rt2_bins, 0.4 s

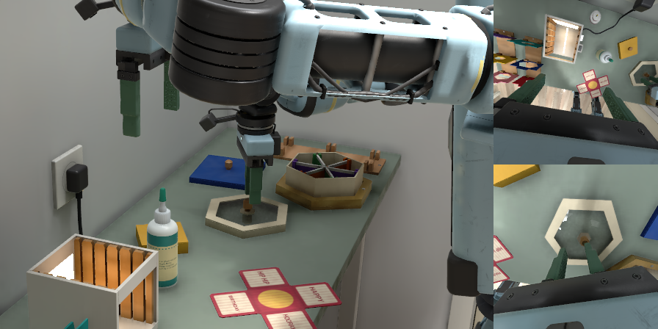R 438 -172 61, -1 0 -100, 49 -87 -1, 34. L 456 213 324, 0 0 -100, 0 -100 0, 110. Base. Camera 12 1142 661, 30 -88 -37, -94 -33 4

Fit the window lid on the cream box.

0 128 128 126 128 128 128 177 128 128 128 128 128 128 0 128 128 128
